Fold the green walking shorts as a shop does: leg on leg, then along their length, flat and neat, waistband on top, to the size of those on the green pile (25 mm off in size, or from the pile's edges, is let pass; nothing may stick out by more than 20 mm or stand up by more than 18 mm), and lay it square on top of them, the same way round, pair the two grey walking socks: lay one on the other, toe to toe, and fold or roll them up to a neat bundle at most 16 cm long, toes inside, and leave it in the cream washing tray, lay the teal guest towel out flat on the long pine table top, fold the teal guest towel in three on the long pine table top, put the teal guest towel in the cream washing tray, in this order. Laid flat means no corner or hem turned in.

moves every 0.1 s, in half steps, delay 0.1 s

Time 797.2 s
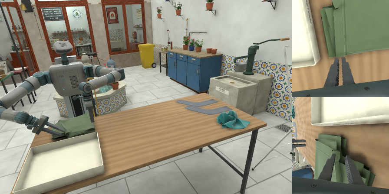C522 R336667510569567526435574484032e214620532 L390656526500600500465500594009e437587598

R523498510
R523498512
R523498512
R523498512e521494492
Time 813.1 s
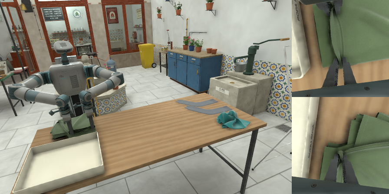C522 R352671513497600508460492591014e272587525 L386671528496600508460491591014e434596595

Le498496498
R495504506e506502501 L497502506
hold
R495504506502498502493 L500502504500500500493
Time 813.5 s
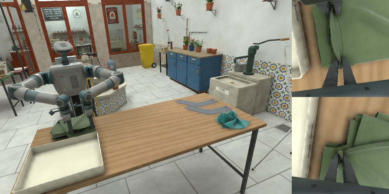C522 R352671514497600507460492591014e271587525 L386671529496600508460492591014e434594595

R496506504500500500493 L500502504500500500493
hold
R496506502500500500500
hold
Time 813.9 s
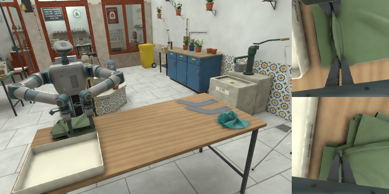C522 R352671514497600507460492591007e272586525 L386671529496600507460492591007e434593595

hold
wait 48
R496498504500502502500 L499494506500502498500
R495490506500504502500 L501486506500504498500
R495482506498506500500 L501478506500506498500
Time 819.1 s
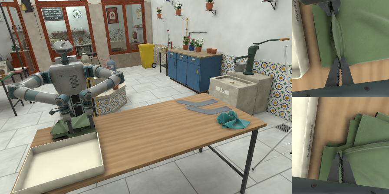C522 R352670514497600508460492591007e272586525 L386670529496600507460492591006e434593595

R495476506498506500500 L503474506498506498500
R497474506498506500500 L501472506498506498500
R497470506498506500500 L501470506498506498500
R497460508 L501460508498504500500
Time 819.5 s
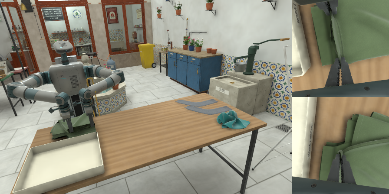C522 R351667515497600507463493593006e271584525 L386667530497600507463493593006e435592596

R495448510496502500500 L499450510498502500500
R493440513 L497440514
R492436517496500500500 L495436516498500498500
R491434515 L495434516496500498500
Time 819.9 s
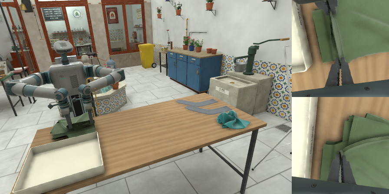C522 R351660516498600505464494593006e270579526 L386659531497600506464494593006e436588597

R491436515498500498500 L495434516
R491436515498500498500 L495434514496500498500
R493434515 L495434514
R493428513496500500500 L495430512498500498500
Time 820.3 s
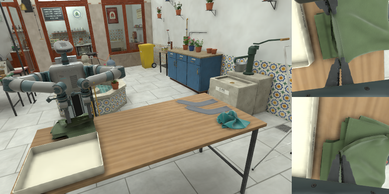C522 R350651518499600504464496593006e267574526 L385651533498600504464496593006e437583599

R495422510496500500500 L497422510498500498500
R495418508496500500500e499452512 L497418508496500498500
R495414508496500500500e497448514 L497414508496500498500
R495414508496500500500 L497414508496500498500
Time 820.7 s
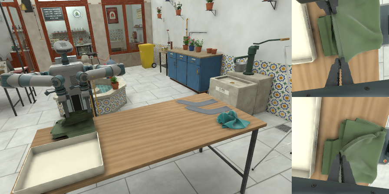C522 R350638520500600502464498593006e265567527 L385638534499600502464498593006e438577600

R495414508496500500500 L497414506496500498500
R495414508496500498500 L497414506496500498500e490452505
R495414508496500498500 L497414506496500498500e488450505
R495414508494500497500 L497414508496500498500
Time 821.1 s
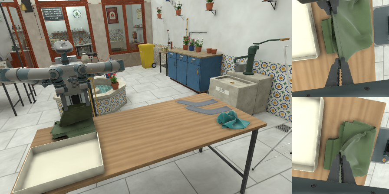C522 R349625521500600500464500593006e264559530 L384625535499600499464501593006e437570601

R495414508 L497414508496500498500
R495414508496500500500 L497412506496500498500
R495414506496500500500 L497414506496500498500
R495414506496500500500 L497414506496500498500
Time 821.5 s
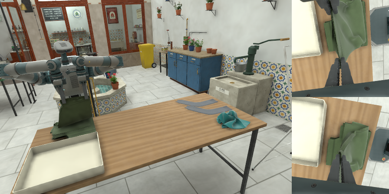C522 R349611522501600498464503593006e264552532 L384611536500600497464503593006e436562603

R495418508494500499500 L497418508496500498500
R495440506496500500500 L497440506
R496464504 L499464506
L500486502
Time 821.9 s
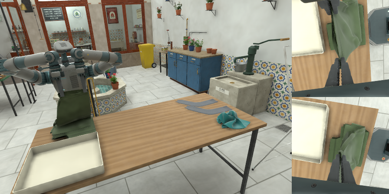C522 R349600523502600495464505593006e264545535 L384599536501600495464505593006e434556604

L500496500500500498500
hold
hold
L500498504
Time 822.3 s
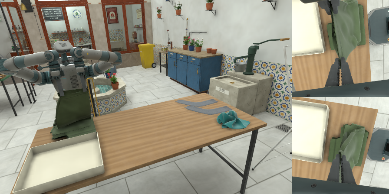C522 R349599522502600495464505593006e264545536 L384599536501600495464505593006e433555604

hold
R498498502
hold
Le498496500
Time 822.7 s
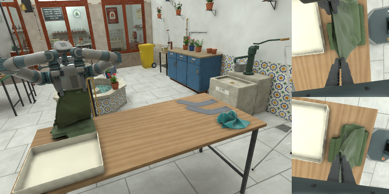C522 R349599523502600495464505593006e264545536 L384599536501600495464505593006e433555604

R498492502e502494500 L500494502
R498482502e502482500 L500484502e498482498
R498468502e502468500 L500468502e498470496
R496454502e502456500 L500452504e498458496
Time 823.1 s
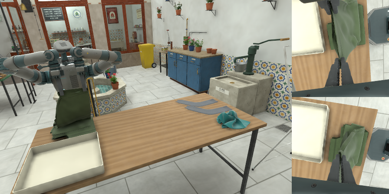C522 R349598523502600495464505593006e264544536 L384597536501600495464505593006e433554604

R496440502e504448500 L498438504e496446496
R496426502e504440502 L498426504e494440495
R496428502e504440500 L498428502e494438495
R498430502e504440500 L500432502e494438495
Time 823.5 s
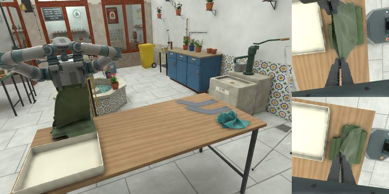C522 R349590523502600495464505593006e264535536 L384590536501600495464505593006e433546604

R498436502e504444498 L500438502e496442496
R498438500e504444498 L500440502e496444496
R498440500e504446498 L500440502e496444496
R496440502e504446498 L498440502e496444496
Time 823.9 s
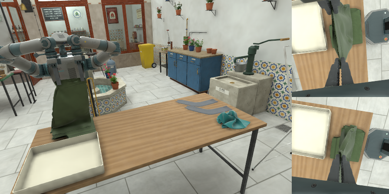C522 R349578523502600495464505593006e264525536 L384578536501600495464505593006e433536604

R496440502e504446498 L498440504e496446496
R496442502e502448498 L498442504e498446496
R498444502e502448498 L500444504e498448496
R498444500e504448498 L500444502e498448496
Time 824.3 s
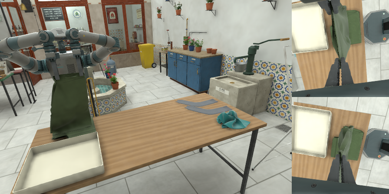C522 R349570523502600495464505593006e264516537 L384570536501600495464505593006e433527604

R498444500e504448498 L500444502e498448496
R498444500e504448498 L500444502e496446496
R496446502e502450496 L498446504e498448496
R496454502e503452494 L498454504e500452496
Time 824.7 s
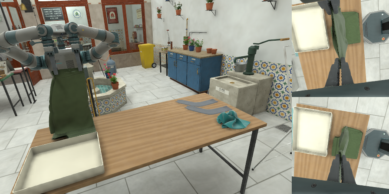C522 R349560523502600495464505593006e264507537 L384560536501600495464505593006e433518604

R496466502e503466494 L498466504e500464496
hold
hold
hold
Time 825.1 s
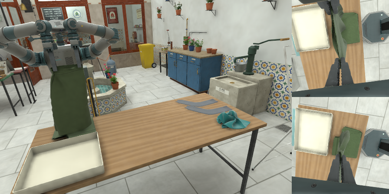C522 R349556523502600495464505593006e264500536 L384555536502600495464505593006e433511604

hold
hold
R496494504
hold
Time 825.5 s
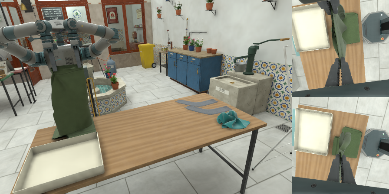C522 R349556522502600495464505593006e264500536 L384555536501600495464505593006e433511604

hold
hold
hold
hold
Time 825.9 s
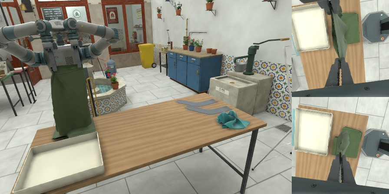C522 R349555523502600495464505593006e264500536 L384555536502600495464505593006e433511604

hold
hold
hold
hold
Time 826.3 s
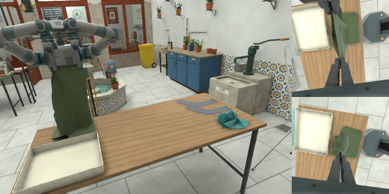C522 R349555523502600495464505593006e264500536 L384555536501600495464505593006e433511604

hold
hold
hold
hold
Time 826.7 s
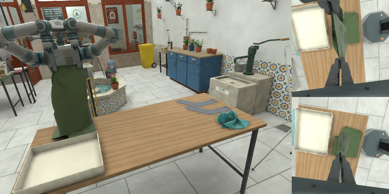C522 R349555523502600495464505593006e264500536 L384555536501600495464505593006e433511604

hold
hold
hold
hold
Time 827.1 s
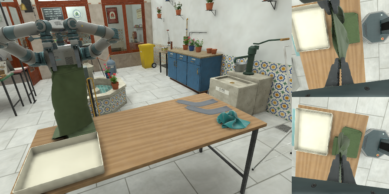C522 R349555523502600495464505593006e264500536 L384555536501600495464505593006e433511604

hold
hold
hold
hold
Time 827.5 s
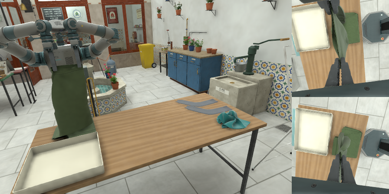C522 R349555523502600495464505593006e264500536 L384555536501600495464505593006e433511604

hold
hold
hold
hold
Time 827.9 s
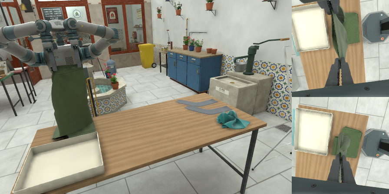C522 R349555523502600495464505593006e264500536 L384555536501600495464505593006e433511604

hold
hold
hold
hold
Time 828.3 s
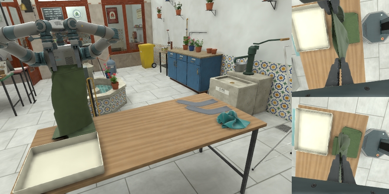C522 R349555523502600495464505593006e264500536 L384555536501600495464505593006e433511604

hold
hold
hold
hold
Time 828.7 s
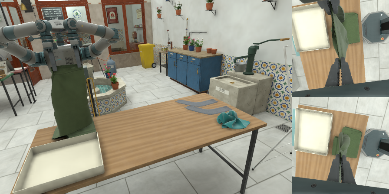C522 R349555523502600495464505593006e264500536 L384555536501600495464505593006e433511604

hold
hold
hold
hold
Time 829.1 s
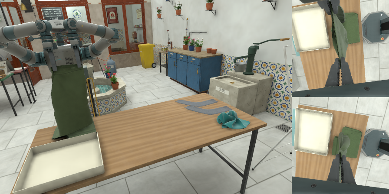C522 R349555523502600495464505593006e264500536 L384555536501600495464505593006e433511604

hold
hold
hold
hold
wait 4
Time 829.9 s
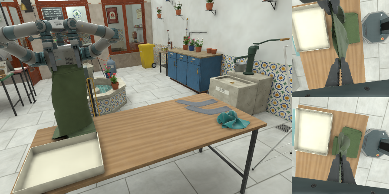C522 R349555523502600495464505593006e264500536 L384555536501600495464505593006e433511604

hold
hold
hold
hold
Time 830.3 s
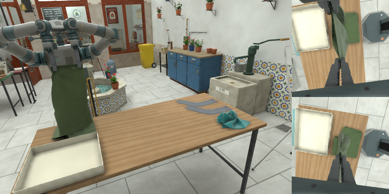C522 R349555523502600495464505593006e264500536 L384555536501600495464505593006e433511604

R504490478492500497500 L508490481494500497500
R514482457486500495500 L518482457486500495500
R520476437481500492500 L526476438481500492500
R522472430479500492500 L528474432479500490500
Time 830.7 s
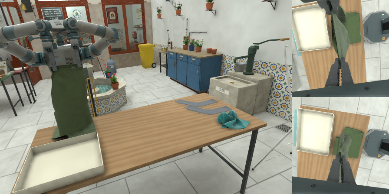C522 R350554520503600493464508593006e264500536 L385554534502600493464508593006e433510604

R522472428477500492500 L528474430477500490500
R522472428477500492500 L528474430477500488500
R522480428477502492500 L530482428477500490500
R524488428479500492500 L530490428479500490500e485500485
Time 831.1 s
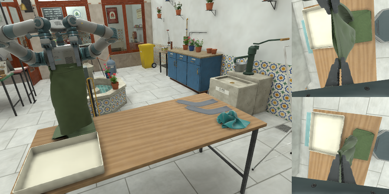C522 R354551509507598482465520592006e266499537 L389551523506598481465520592006e431510602

R525494426479500492500 L530496428481500490500
R525498426481500492500 L530498428481500490500
R523500426481500492500 L528500428481500490500
R522500428481502492500 L528500428481500492500
